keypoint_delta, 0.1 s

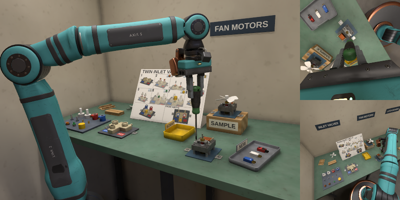R 148 184 784, 0 100 0, -89 0 -46, 31. Camera 411, -2 24 97, 100 7 0

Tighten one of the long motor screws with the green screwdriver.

R500504500495501488505500512
